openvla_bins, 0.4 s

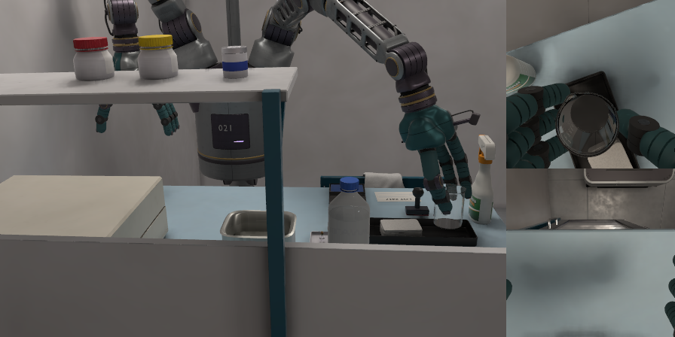R -373 -139 1681, 4 94 33, 99 1 -15, 202, tips 0 -119 232, 37 116 235, 0 116 235, -37 116 235. L 480 69 1301, 34 93 15, -47 31 -82, 65, tips 0 45 232, 37 -38 233, 0 -48 235, -37 -38 234. Camera 623, -4 -94 -33

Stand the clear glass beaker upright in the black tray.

128 128 128 128 128 128 255 128 128 128 128 128 128 128 128 128 128 128 128 126 128 128 128 128 128 63 128 128 128 128 128 128 128 128 128 128 128 128
